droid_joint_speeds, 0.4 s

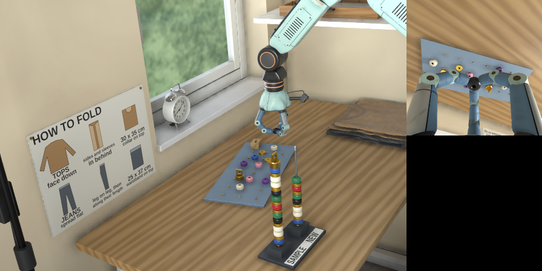R joints -5 35 97 -1 41 -84, 512 42 133, 0 0 -100, 1 100 0, 19, tips 0 -18 132, 15 9 132, -15 8 132. Torso joints 283. Base. Camera -259 1373 817, 57 -72 -40, -80 -59 -10

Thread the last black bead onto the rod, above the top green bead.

[-0.35, -0.42, 0.34, -0.04, 0.09, 0.34, 0.97, 0.000, 0.000, 0.000, 0.000, 0.000, 0.000, 0.000, 0.000, 0.000, 0.000, 0.000, 0.000, 0.000]
